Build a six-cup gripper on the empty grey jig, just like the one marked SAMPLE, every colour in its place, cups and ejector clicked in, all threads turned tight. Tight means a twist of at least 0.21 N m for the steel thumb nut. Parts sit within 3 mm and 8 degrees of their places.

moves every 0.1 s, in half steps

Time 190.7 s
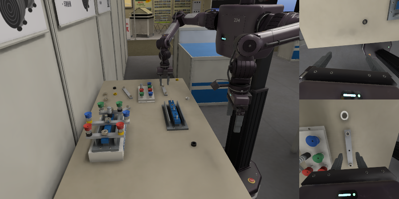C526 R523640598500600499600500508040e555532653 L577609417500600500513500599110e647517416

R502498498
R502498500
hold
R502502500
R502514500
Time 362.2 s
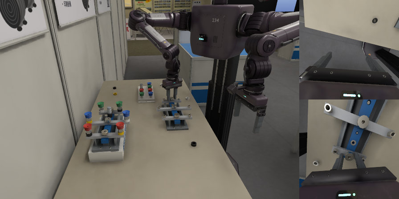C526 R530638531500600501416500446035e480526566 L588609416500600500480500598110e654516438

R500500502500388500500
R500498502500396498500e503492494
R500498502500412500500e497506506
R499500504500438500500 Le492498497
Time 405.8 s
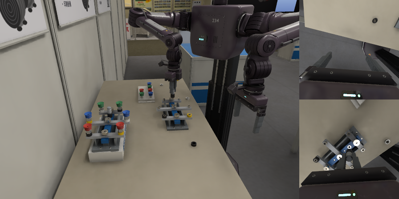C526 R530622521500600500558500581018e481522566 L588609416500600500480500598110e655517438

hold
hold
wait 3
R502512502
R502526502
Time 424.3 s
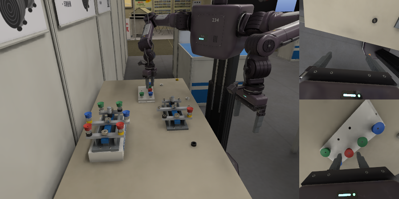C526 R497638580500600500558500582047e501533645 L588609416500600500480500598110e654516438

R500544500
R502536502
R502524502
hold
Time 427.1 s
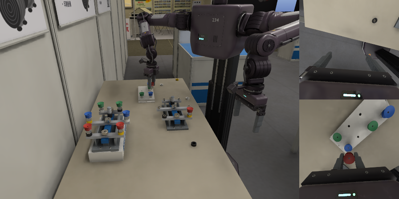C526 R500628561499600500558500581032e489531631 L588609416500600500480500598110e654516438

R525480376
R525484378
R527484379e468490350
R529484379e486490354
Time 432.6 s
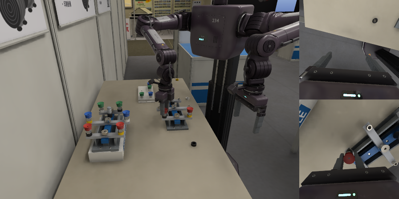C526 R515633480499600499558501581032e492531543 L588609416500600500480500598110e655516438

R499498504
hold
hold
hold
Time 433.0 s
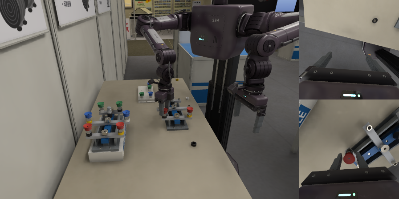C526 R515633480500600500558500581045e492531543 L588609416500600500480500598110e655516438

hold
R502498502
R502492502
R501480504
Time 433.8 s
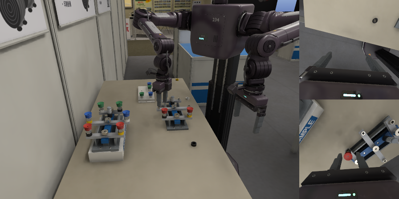C526 R511620486500600499558500582045e488524549 L588609415500600500480500598110e654515438

R442460590
R434474599
R432482601
R432486601e479486600
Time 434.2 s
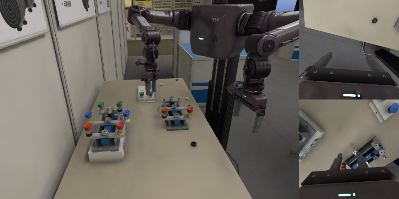C526 R497615507500600499558500581045e479520572 L588609416500600500480500598110e654516438

R434484599502500500500
R434484599
R432484599
R432486601
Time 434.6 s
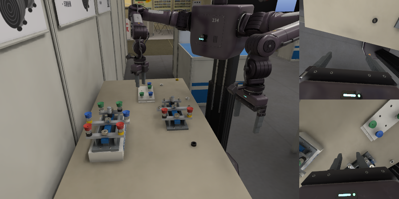C526 R482612529500600500558500581045e478518596 L588609416500600500480500598110e655516438

R432486601e516502595
R432486601e521504586
R432484599e526508583
R435484597
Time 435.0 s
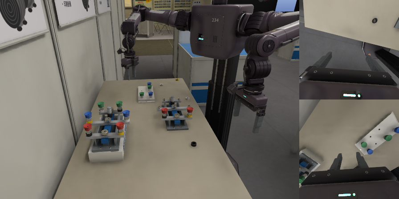C526 R467608551501600500558500582045e483520618 L588609416500600500480500598110e654516438

R437486596
R442492586
R453498572502500500500
R468504550
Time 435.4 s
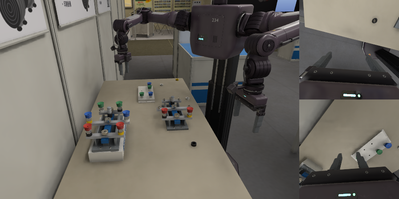C526 R455607568501600500558499581045e489524630 L588609416500600500480500598110e654516438

R482508528
R492506513
hold
hold
hold
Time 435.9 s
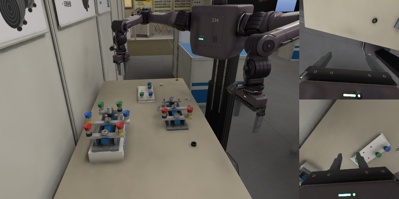C526 R453609570501600500558499581045e490525632 L588609416500600500480500598110e654516438

hold
hold
R504498499
hold
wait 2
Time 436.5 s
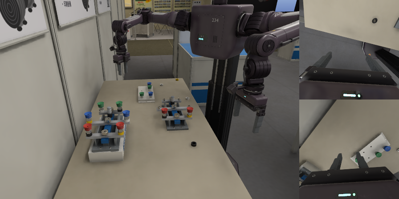C526 R453609570501600500558499581045e490525632 L588609416500600500480500598110e654516438

B500502498
B500509492
B499519484
B499528476
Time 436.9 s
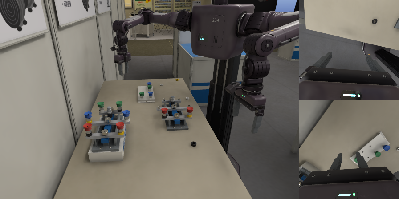C526 R455609572501600500560499580045e494525632 L586609414501600500482500598110e654516434

R509494493 B499537468
B498545461
B498551456
B499555452
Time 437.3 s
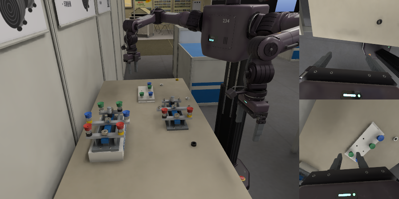C526 R472608574501600500569499573045e516525630 L584609402500600500493500600110e653516415

B500559448
B499561446
B499561446
B499560448
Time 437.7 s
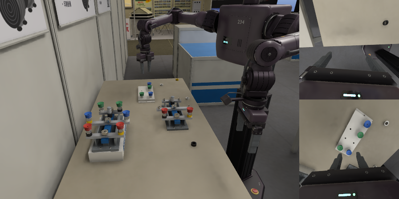C526 R491609575501600500578499562045e546525623 L577609390500600500508500600110e646516389

B499558450
B499553454
B499547459
B499540465
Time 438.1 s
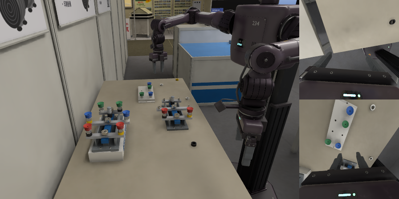C526 R513608572500600500587499548045e572525613 L568609375500600500524500597110e637516367

B499532471
B499523479
B500514488
hold
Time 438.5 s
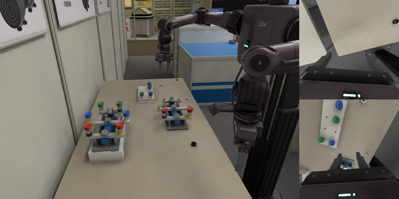C526 R522608571501600500591499542045e583525607 L563609370500600500531500595110e631516357

hold
hold
hold
hold
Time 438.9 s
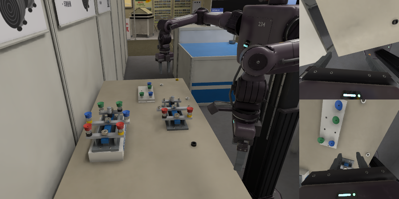C526 R521609572501600500591499542045e583525607 L562609371500600500530500595110e631516357

hold
hold
hold
hold
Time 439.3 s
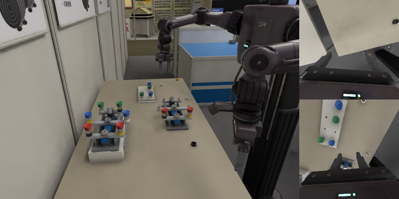C526 R521609571501600500591499542045e583525607 L563609371500600500530500595110e631516357

R502508516500500500493
R502516537
R501530561
R500542583
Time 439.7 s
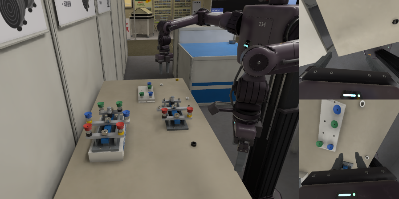C526 R521612579501600500591499542038e586527608 L563609371500600500530500595110e631516357

R499550597
R499550601
R499550601500500502500
R499550601
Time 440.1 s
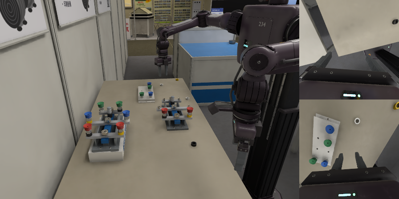C526 R520624600501600500591500542038e589530609 L563609371500600500530500595110e631516357

R499550601
R500550595
R500546581
R500540565e470518483
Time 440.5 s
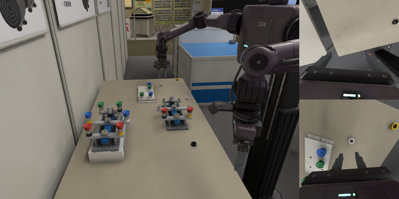C526 R520636621501600499591500542038e584531607 L563609371500600500530500595110e631516357

R500532540
R503524521
R501510508
hold
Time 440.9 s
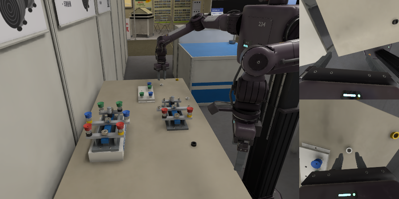C526 R520641628500600500591500543038e581534606 L563609371500600500530500595110e631516357

hold
hold
hold
R502514498
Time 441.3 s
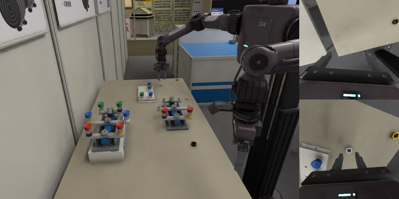C526 R519642628500600500591500542038e581534606 L563609371500600500530500595110e631516357

R502530498
R502540498
R502542498
R502534498
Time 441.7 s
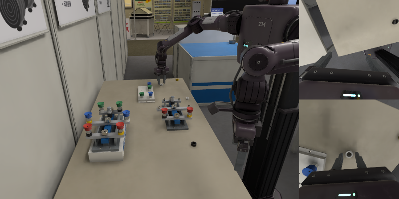C526 R520651628500600500591500542038e577537603 L563609371500600500530500595110e631516357

R502520498502500502500
R503508496
hold
hold
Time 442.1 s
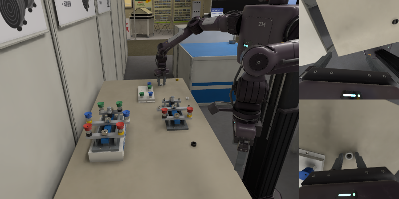C526 R520653628500600500591500542038e577539603 L563609371500600500530500595110e631516357

hold
hold
R502498500
R502498500500500500462
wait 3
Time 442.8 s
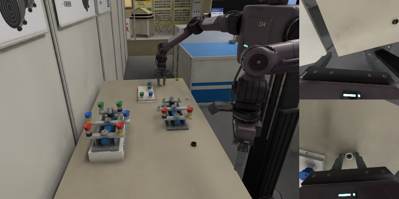C526 R520653628500600500591500542038e576539603 L563609371500600500530500595110e631516357

hold
hold
hold
hold
R503490494
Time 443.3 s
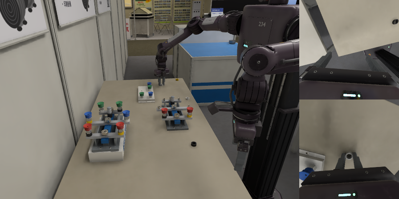C526 R520653628500600500591500542023e576539603 L563609371500600500530500595110e631516357

R504478488
R510466471
R519458442
R525460415
